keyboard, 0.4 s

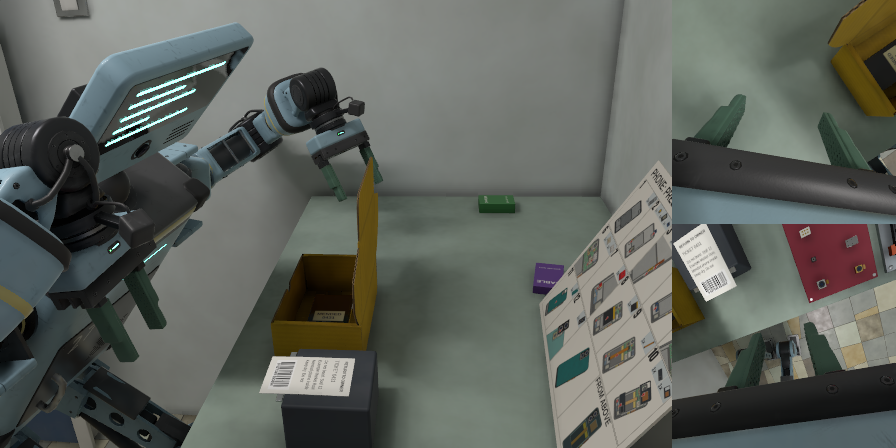R -233 361 552, 23 97 2, -31 9 -95, 44. L 19 422 1126, 38 86 -33, -80 13 -59, 81. Base. Camera 577, -3 41 91, 100 6 0

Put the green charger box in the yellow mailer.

L> d64 f5 w57 k5 q12 l3
